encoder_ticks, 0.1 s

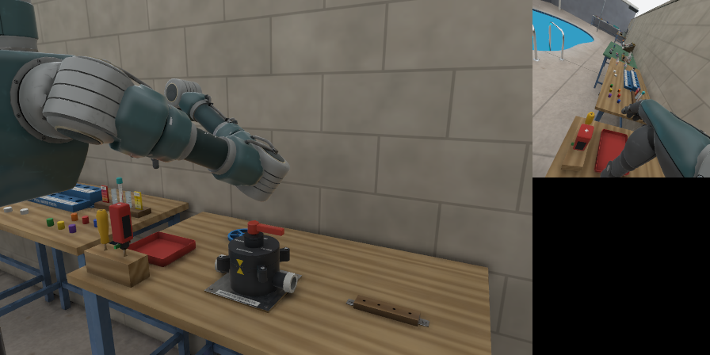R joints 61 19 -56 110 78 -74 5, 419 144 351, -16 18 -97, 25 96 14, 96, tips 15 -12 123, 21 106 124, 4 106 125, -13 107 122, -28 104 102. Torso joints 841. Base. Camera -266 -640 538, 84 49 -24, 50 -87 -1
2741,2268,1413,3296,2932,1203,2106,96,15,-12,123,21,106,124,4,106,125,-13,107,122,-28,104,102,841,0,0,2048

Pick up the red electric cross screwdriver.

2784,2233,1334,3296,2918,1223,2098,96,15,-12,123,21,106,124,4,106,125,-13,107,122,-28,104,102,842,0,0,2048
